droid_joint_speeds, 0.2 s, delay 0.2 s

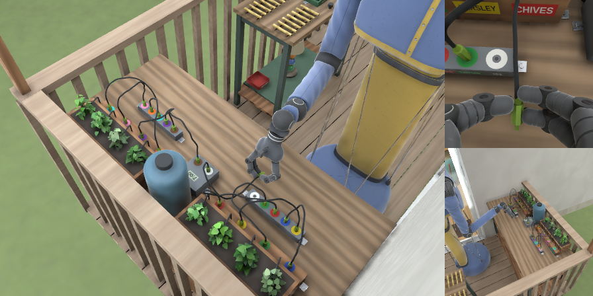R joints -1 4 -15 110 8 -81 98, 708 -127 872, 45 4 -89, 1 -100 -4, 5, tips 0 -17 158, 15 7 160, -15 14 159. Torso joints 943. Base. Camera 1377 341 2195, -41 -41 -81, -70 71 0

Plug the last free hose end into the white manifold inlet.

[-0.30, 0.23, -0.25, 0.12, 0.40, 1.22, -0.22, 1.00, 0.000, 0.000, 0.000, 0.000, 0.000, 0.000, 0.000, 0.000, 0.000, 0.005, 0.000, 0.000, 0.00]
